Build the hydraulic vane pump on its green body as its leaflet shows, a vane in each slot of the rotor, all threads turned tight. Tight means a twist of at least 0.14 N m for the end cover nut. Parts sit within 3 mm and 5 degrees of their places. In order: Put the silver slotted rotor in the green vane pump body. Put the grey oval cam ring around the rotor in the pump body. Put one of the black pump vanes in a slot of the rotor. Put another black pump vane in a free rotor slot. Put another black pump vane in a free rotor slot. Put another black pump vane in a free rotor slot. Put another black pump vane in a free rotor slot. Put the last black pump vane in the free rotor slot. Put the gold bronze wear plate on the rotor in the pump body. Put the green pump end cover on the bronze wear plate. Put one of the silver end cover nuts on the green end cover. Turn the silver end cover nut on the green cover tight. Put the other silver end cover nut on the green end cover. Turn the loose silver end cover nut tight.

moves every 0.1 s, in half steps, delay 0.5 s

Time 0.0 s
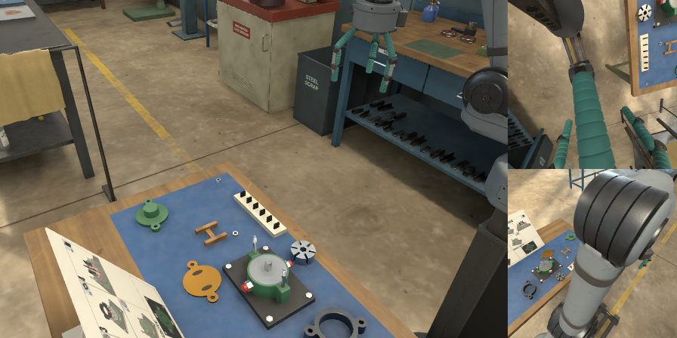C536 R571605492498600499454498411128e605513447

hold
B500497500
B500490500
B500480500
B500470500
B500460500
B501452500
B501446500
B500440500
B500436500
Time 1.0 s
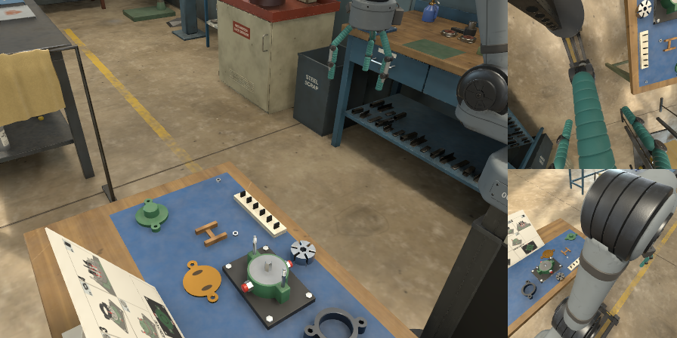C536 R567605498498600499454499411128e600513453

B500432500
B500431500
B501431500
B501433500
B500436500
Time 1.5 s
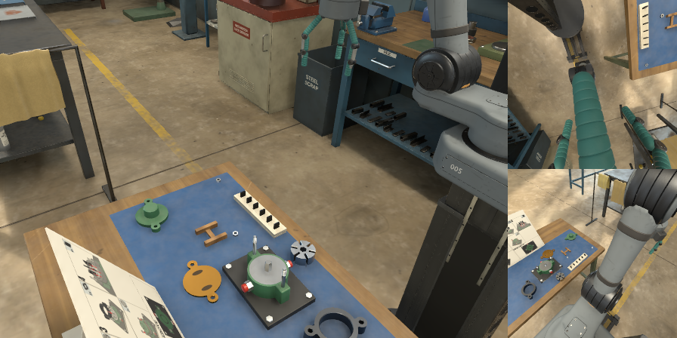C536 R550605523498600499454499411128e584513478

B500441500
B501447500
B500454500
B500462500
B501471500
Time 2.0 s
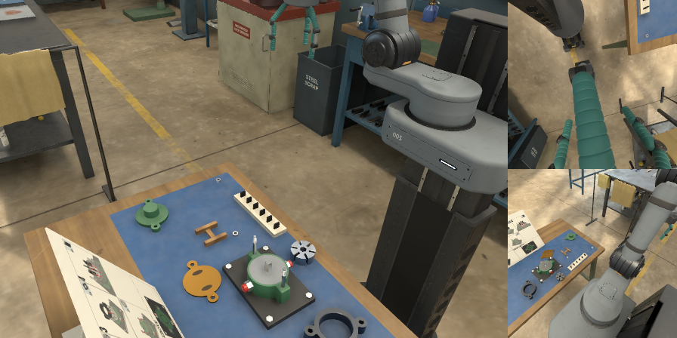C536 R529605553498600499454498411128e563513508

B500480500
B499490500
hold
hold
hold
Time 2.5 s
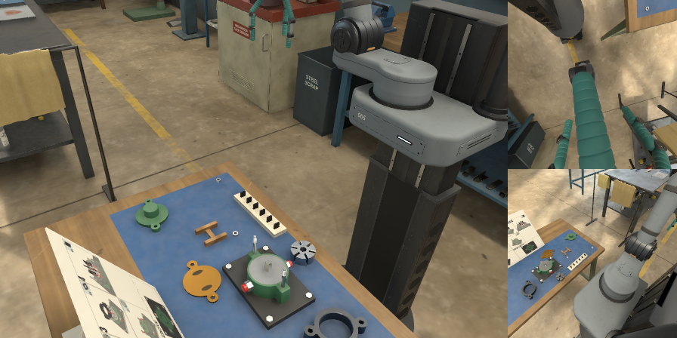C536 R516605572499600499454498411128e550513527

hold
hold
hold
hold
hold
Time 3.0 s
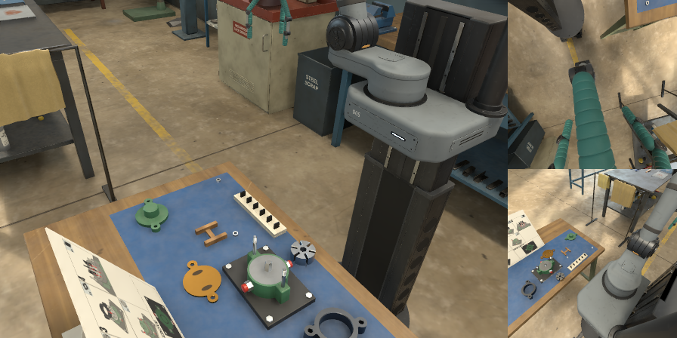C536 R515605574498600499454499411128e549513529

R500504500
R500514500e500514500
R500526500e500528500
R500538500e500538500
R500546500e498542500
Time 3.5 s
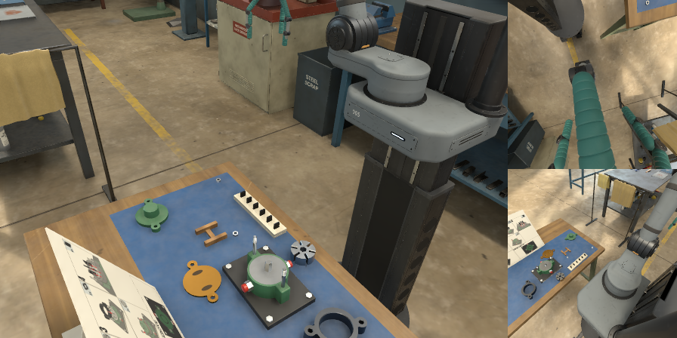C536 R515605574498600499454498411128e549513529

R500554500e498544502
R500548500e498542502
R500542500e500540500
R500536500e502540498
R500538500e502542498
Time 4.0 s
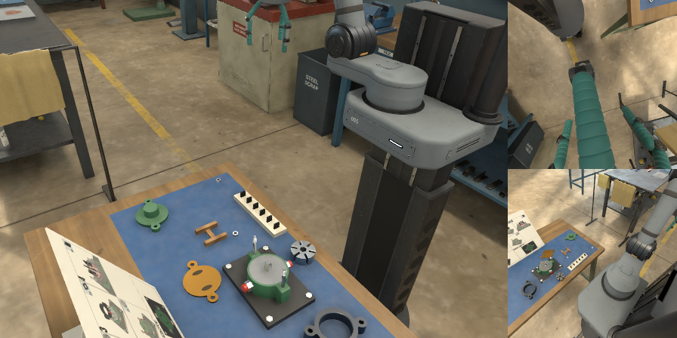C536 R515613574498600499454498411128e548520529

R500544500e500542500
R500542500e500542500
R500540500e500542500
R500542500e500542500
R500542500e500542500
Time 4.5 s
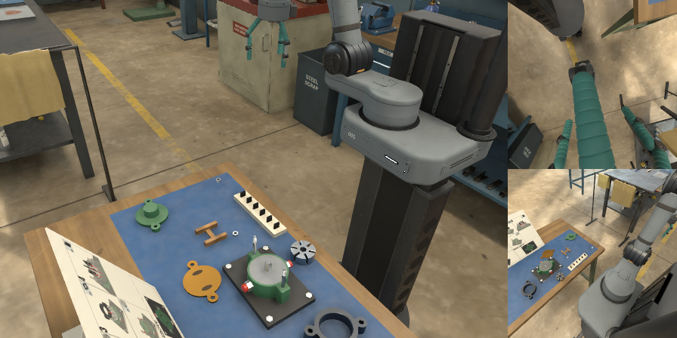C536 R515625574498600499454498411128e548531529

R500542500e500542500
R500540500e500542500
R500540500e500542500
R500534500e502540498
R500524500e504534497
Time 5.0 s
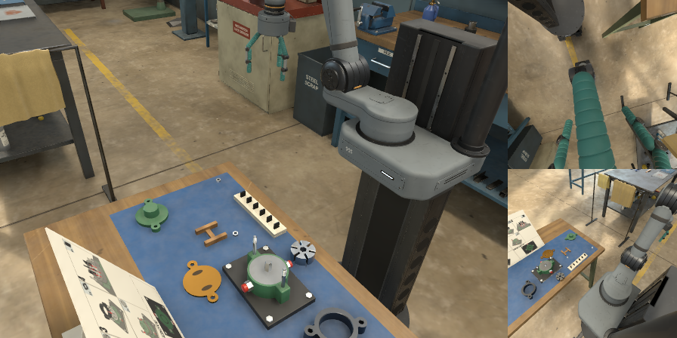C536 R515637574498600499454498411128e548543530

Re502520498
R500502500
hold
hold
hold
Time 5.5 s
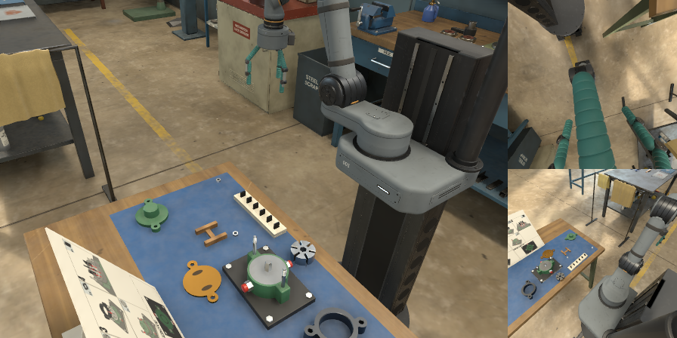C536 R515646574498600499454498411128e548553529

R498500482500492500462
R493498458498482500500
R486494421496468503500
R484492393495456503500
R485490377495450503500
R486490370495446503500
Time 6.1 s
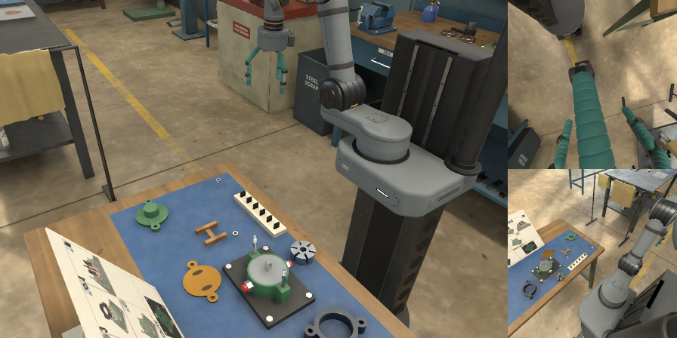C536 R515646574498600499455498411128e549554528

R485492368495444503500e533492440
R487494368493444506500
R493494369493446506500
R497494366493446506500
R501496365493444507500
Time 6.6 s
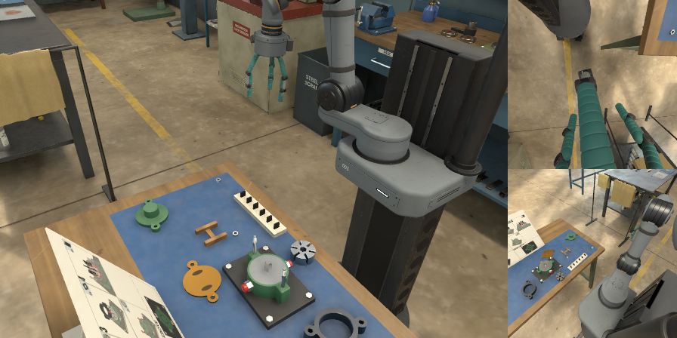C536 R512644549497600495490495401094e554550511

R506496372491446508500e543506479
R509496396493456506500e537504513
R509498423495466505500e527502541
R507500435495474505500e518500547
R509500435493474504500e510498539
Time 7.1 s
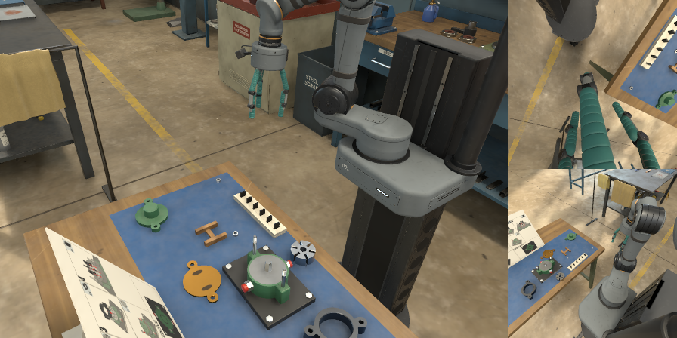C536 R509643514495599490540493409090e565550497

R516500417493466506500e503498536
R521502396494458509500e497500535
R529504382494452511500e484498530
R534504377494448511500e470496521
R539508373494448511500e458494505
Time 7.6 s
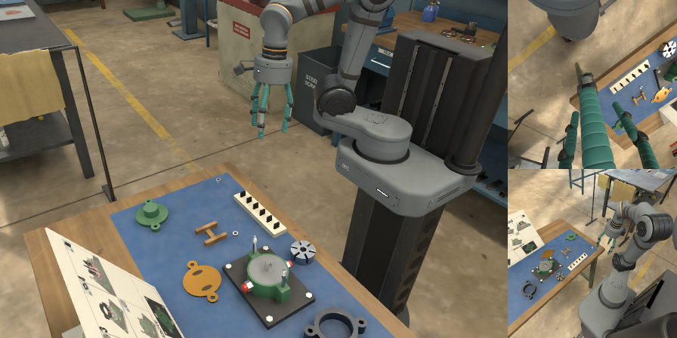C536 R511642490494599485570494429090e571551504

R543512373494448511500e454494485
R548516374492450512500
R548520374495452513500e460498447
R547528382495454513500
R549536390494458511500
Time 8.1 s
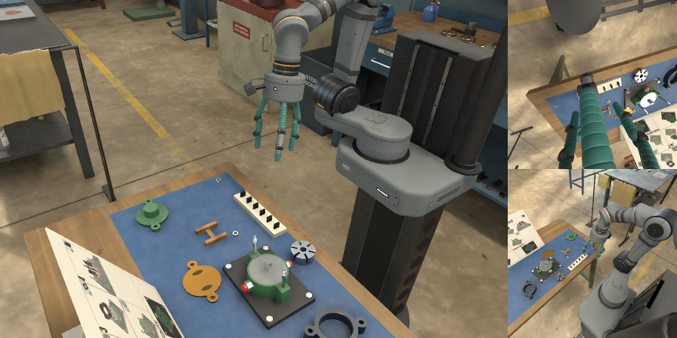C536 R518643461493598480593500464090e565550510

R536542407493466507500
R522544430495478505500
R516538458496488503500
R508528478496494503500
R502518489
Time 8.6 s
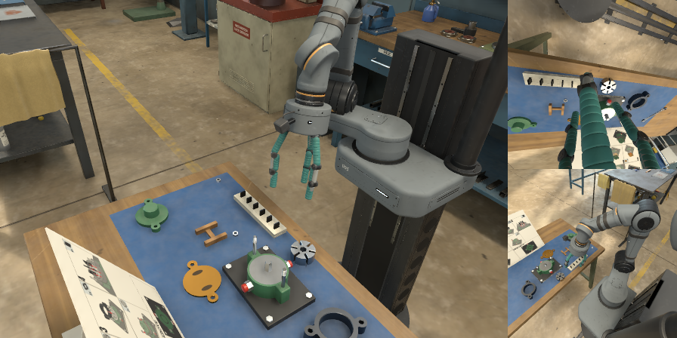C536 R530649430491596474599511507090e554550494

hold
hold
R500500500
hold
hold
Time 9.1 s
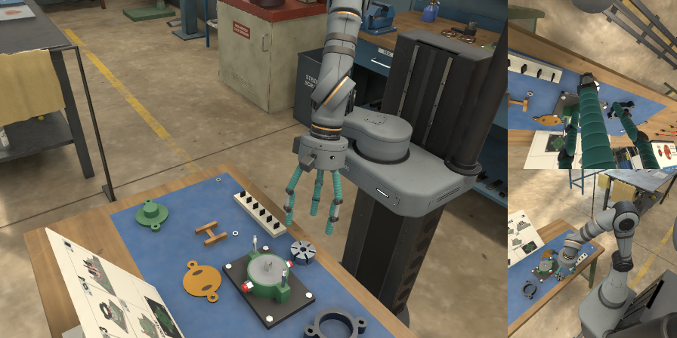C536 R535659417491595472596516522090e552552482

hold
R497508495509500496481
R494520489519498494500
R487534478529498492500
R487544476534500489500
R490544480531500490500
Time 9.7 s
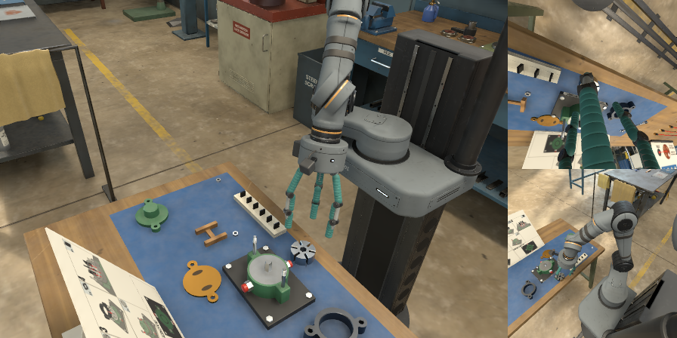C536 R535660416491595471596516521090e552552482

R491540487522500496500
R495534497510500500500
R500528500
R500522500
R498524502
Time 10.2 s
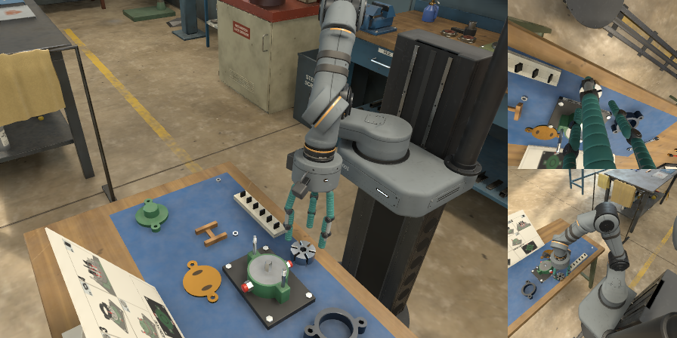C536 R532667412499600493597503524071e544558460

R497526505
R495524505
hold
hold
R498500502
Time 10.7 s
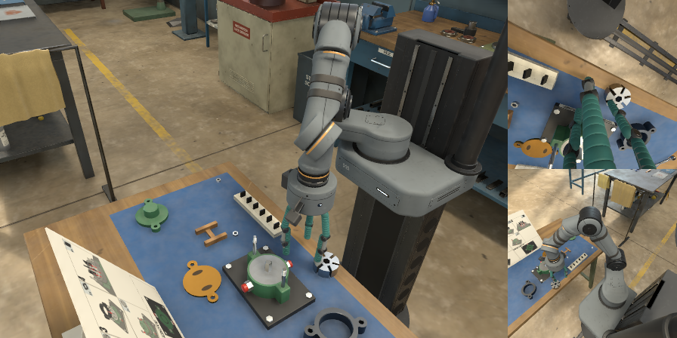C536 R532673411501600498597499524071e542561454

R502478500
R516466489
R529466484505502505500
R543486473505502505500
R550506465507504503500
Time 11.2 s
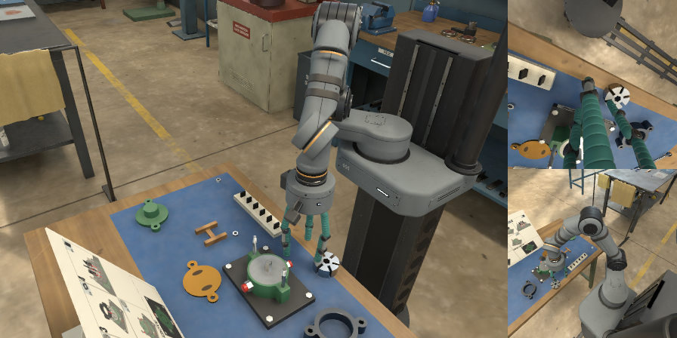C536 R532673410503600497597498525070e542561455

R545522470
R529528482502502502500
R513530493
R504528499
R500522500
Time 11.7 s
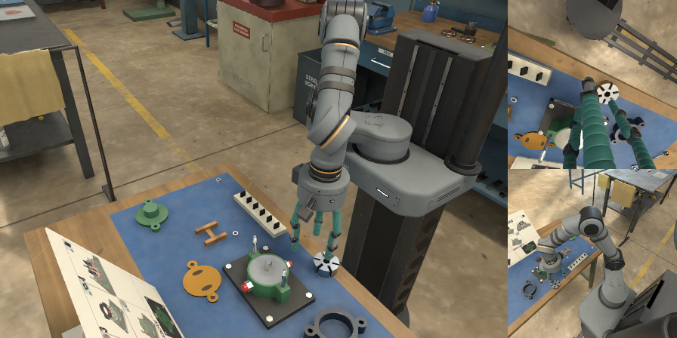C536 R539668406499600501597501523071e546560451

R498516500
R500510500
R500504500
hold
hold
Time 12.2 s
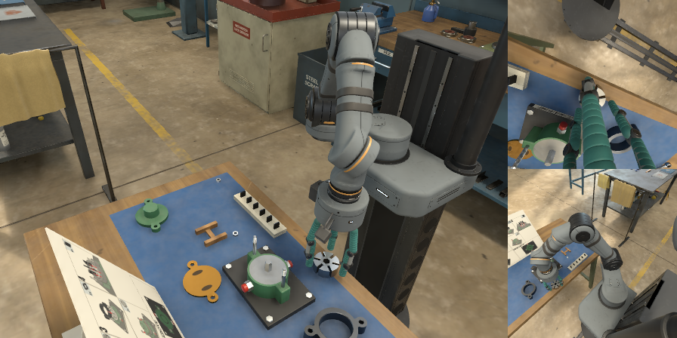C536 R544675403498600504598501522071e548563444

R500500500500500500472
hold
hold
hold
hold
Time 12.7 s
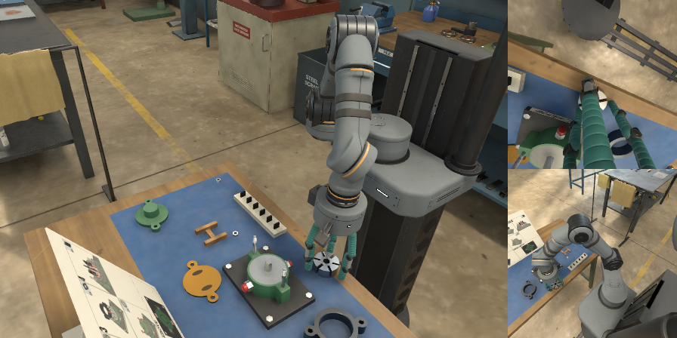C536 R544677403498600503598501522071e548563444

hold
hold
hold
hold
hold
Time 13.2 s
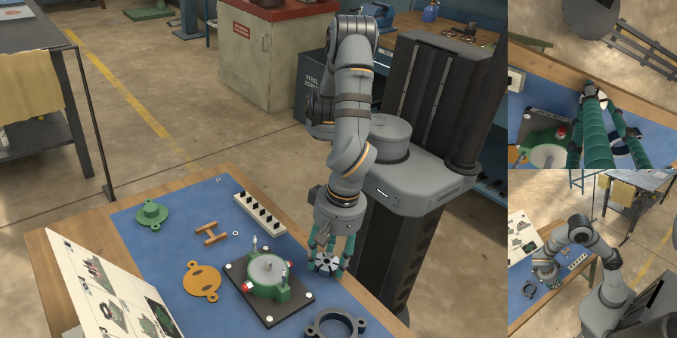C536 R544677403498600504598501522057e548563444

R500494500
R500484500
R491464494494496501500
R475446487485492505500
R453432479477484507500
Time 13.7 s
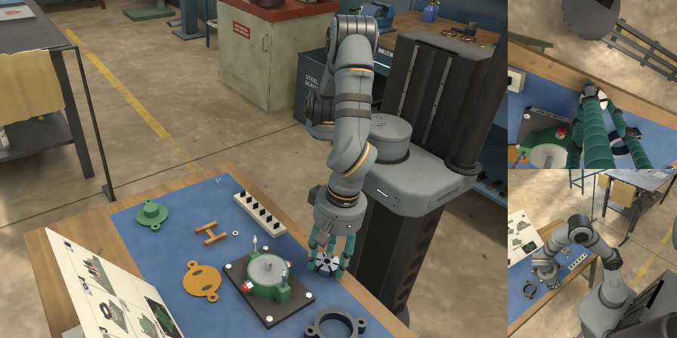C536 R544676403498600504598501522056e548563444

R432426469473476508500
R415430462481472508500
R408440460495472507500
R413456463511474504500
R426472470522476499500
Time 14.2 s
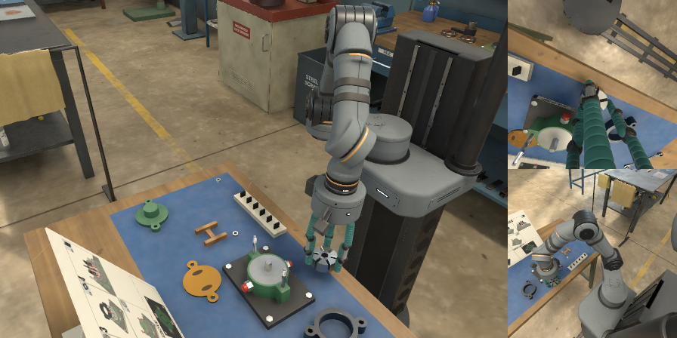C536 R539666400495600493596507528056e547559453

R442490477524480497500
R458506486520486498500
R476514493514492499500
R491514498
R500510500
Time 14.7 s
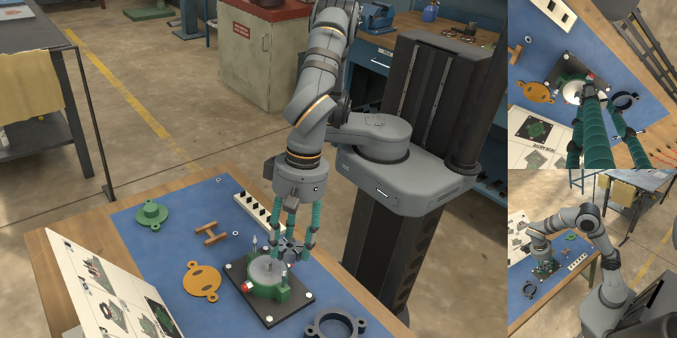C536 R517652391496600493586507550056e538559449

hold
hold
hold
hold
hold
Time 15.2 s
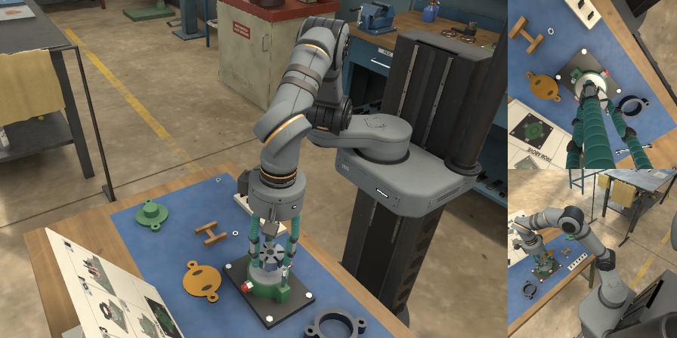C536 R511655389498600503582500557056e533564439

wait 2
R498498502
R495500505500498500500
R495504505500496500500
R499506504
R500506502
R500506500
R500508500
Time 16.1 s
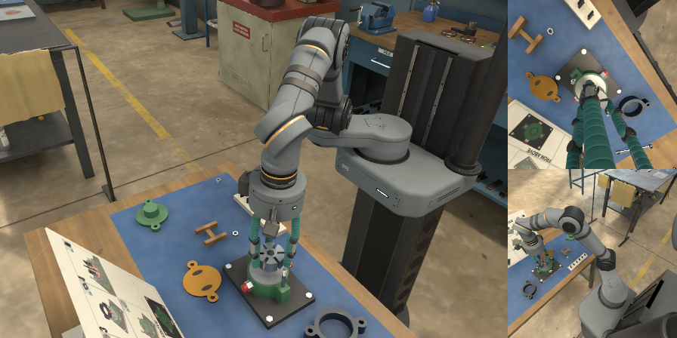C536 R511655389498600503582500557056e533564439

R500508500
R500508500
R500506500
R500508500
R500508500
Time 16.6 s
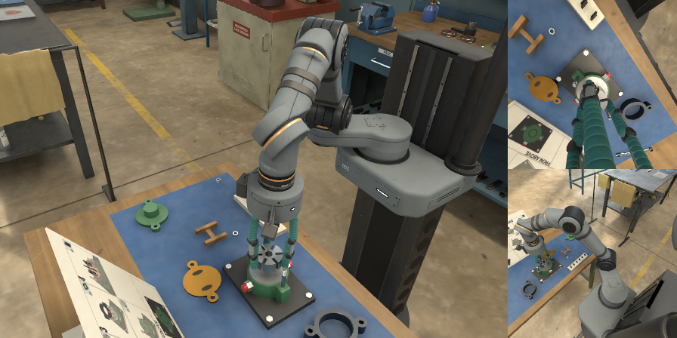C536 R510658390498600503581500558056e533564439

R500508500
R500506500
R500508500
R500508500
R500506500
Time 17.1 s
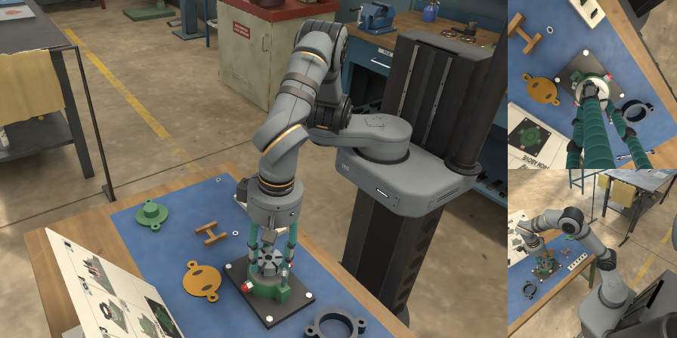C536 R510660390498600503581500558056e533565438

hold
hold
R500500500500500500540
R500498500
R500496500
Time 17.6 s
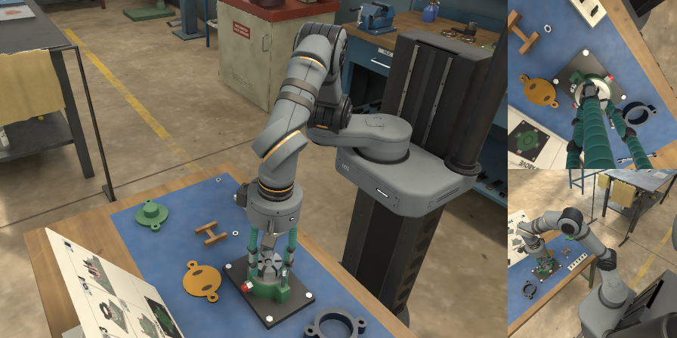C536 R510663390498600503581500558056e532566437

R500492500
R500480500
R505466497500496500500
R525456485492476502500
R549454471486454501500
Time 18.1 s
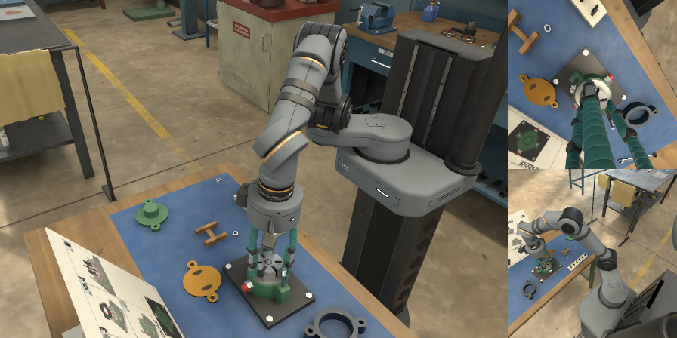C536 R510663390497600503581500558066e532566438

R566466464482438502500e531486530
R573484456479430506500
R572500454477428509500
R572510455478430511500
R568516455478434513500
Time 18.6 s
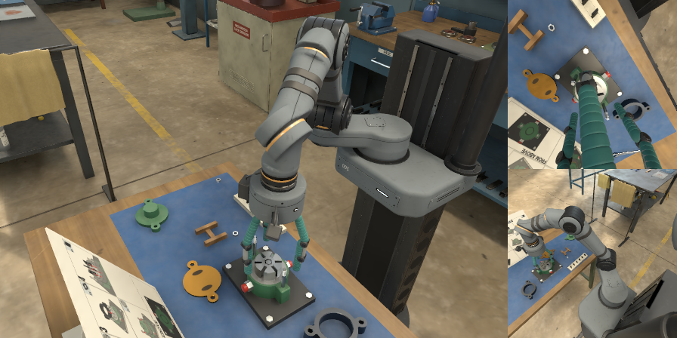C536 R514655387497600498574503567097e536562442

R564522456479438515500
R551526461482450514500
R539528470488464511500
R520526479493480506500
R510520488496492501500
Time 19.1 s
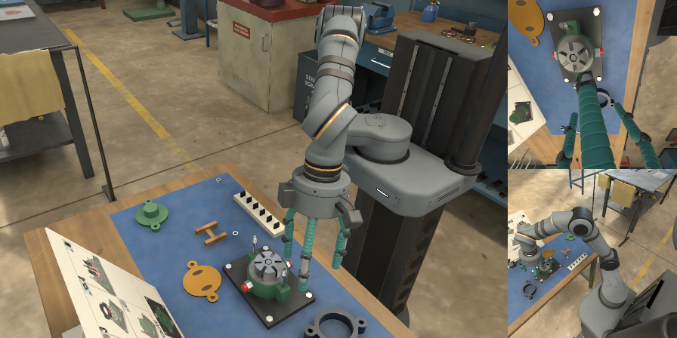C536 R533653376497597478518523596097e545560447

R501512496
hold
hold
R500500500500500500500
hold
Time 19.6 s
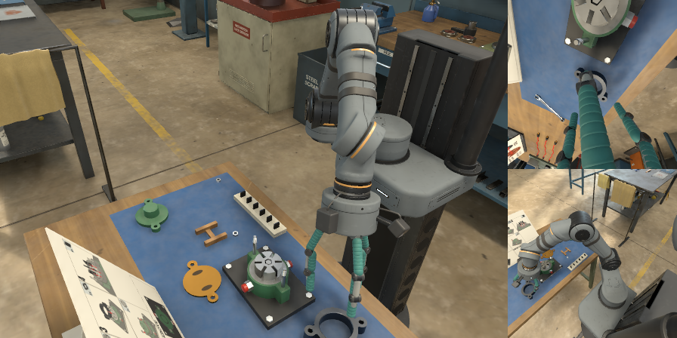C536 R543660367497594466481533592097e548562444

hold
R501508496510500500500
R500518488522498499500
R498532478535498499500
R497540476540498498500
R498542482536498499500
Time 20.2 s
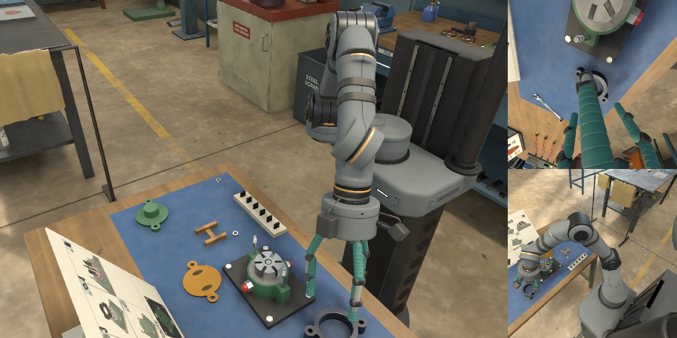C536 R543661367498594465481534592097e548562444

R500538488526498499500
R501534494512500500500
R500530498
R500524500500500502500
R500518500
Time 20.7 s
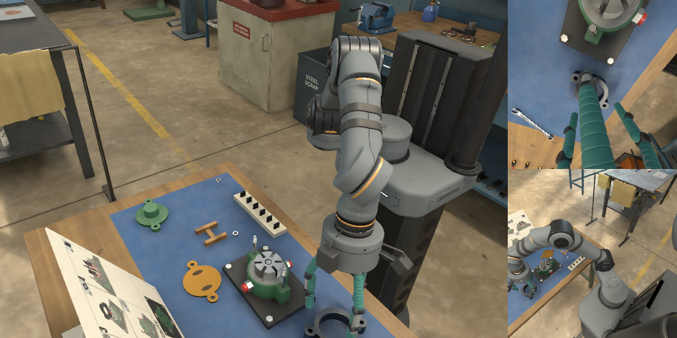C536 R543669363500600494480506598097e547571421

hold
R500502502
hold
hold
R500500498500500500472
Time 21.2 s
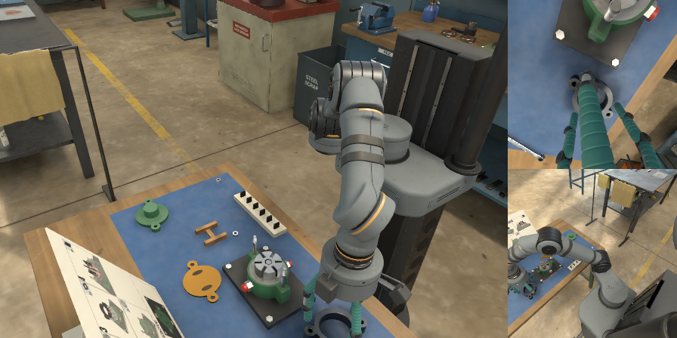C536 R543676362500600500480500598097e547576414

hold
hold
hold
hold
hold
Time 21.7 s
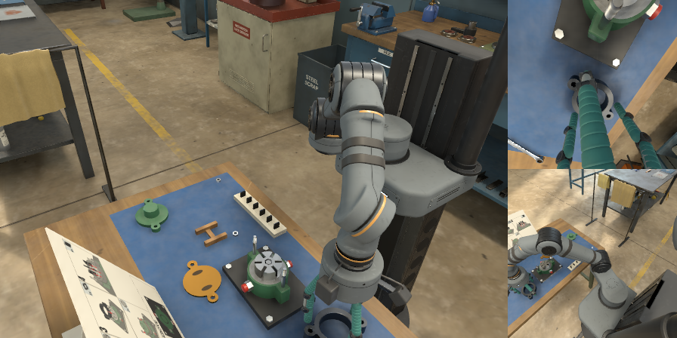C536 R543676362500600500480500598095e547576414

hold
hold
R500498500
R500486500
R498464502498502500500
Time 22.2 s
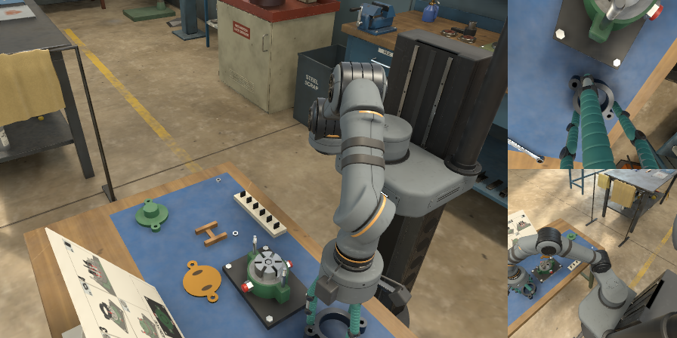C536 R543676362500600500480500598083e547576414

R491428506490508502500
R482396514484518501500
R465386528474534501500
R451396539465550501500
R435416552466562495500
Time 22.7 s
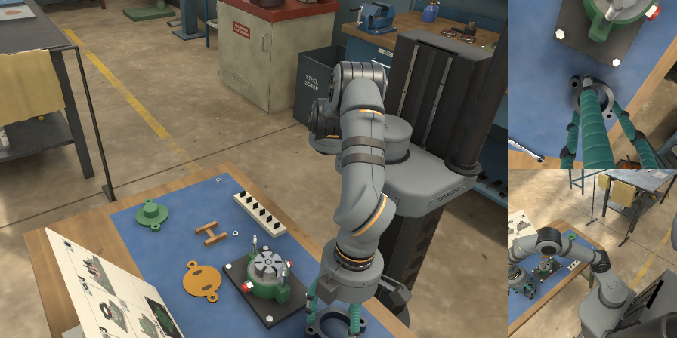C536 R543673362500600500480500598083e547574415

R429432560475570489500
R423454563494574483500
R425474562510574478500
R432494557522566479500
R445506550531556483500
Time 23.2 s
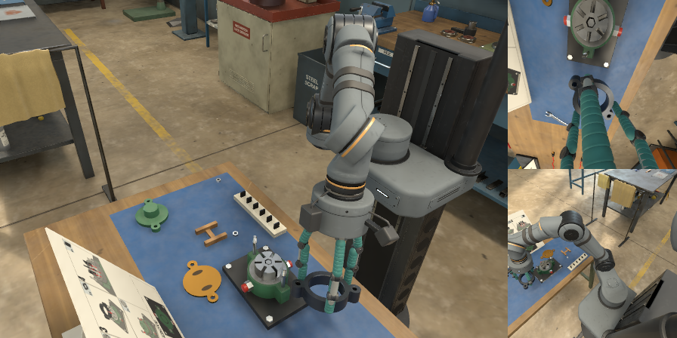C536 R532648370494597475516525595082e544559443

R461516539531542490500e470524453
R475524526523528493500e474526462
R487524515514514497500
R495516505504506499500
R500506500
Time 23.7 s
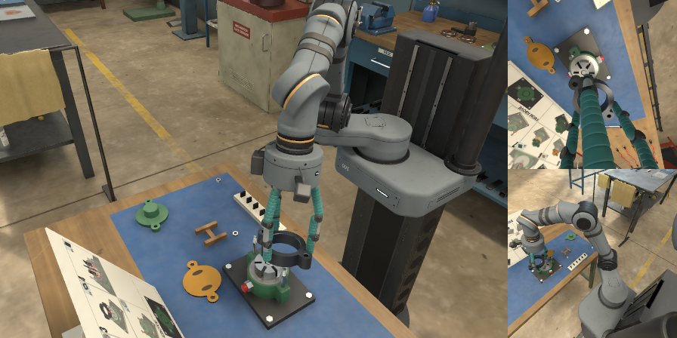C536 R514643386498599489573509567082e537558448

hold
hold
hold
R502496500
hold
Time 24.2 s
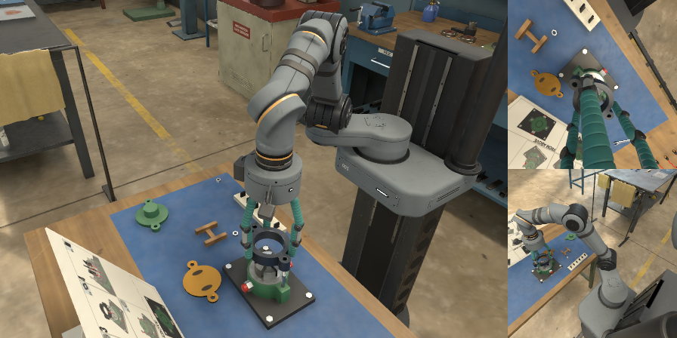C536 R510648390500600500582500557082e533562443

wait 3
R502498500500498502500
R502502500
R502506502
R500506502
R500506502
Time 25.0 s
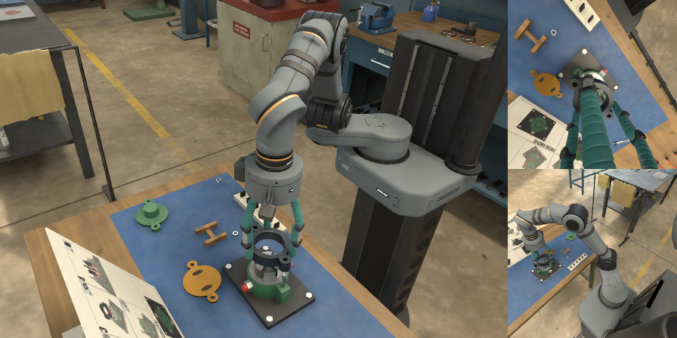C536 R510648390500600500582500557082e533562443

R500508500
R500508500
R500506500
R500506500
R500506500
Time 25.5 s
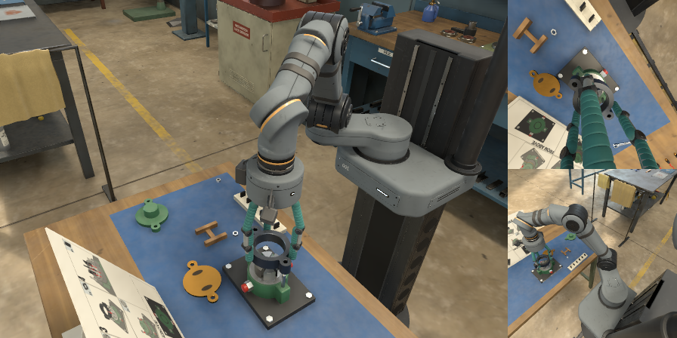C536 R510650390499600500582500558082e533562442

R502506500
R502506500500500500500
R500508500
R500508500
R500506500
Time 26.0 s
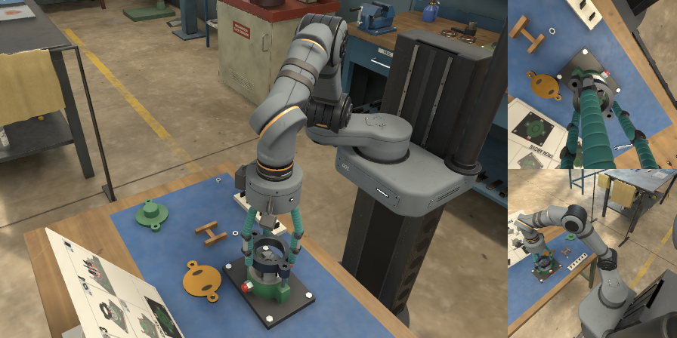C536 R510654390499600500582500558082e533563442

R500506500
R500506500
R500508500
R500508500
R500508500
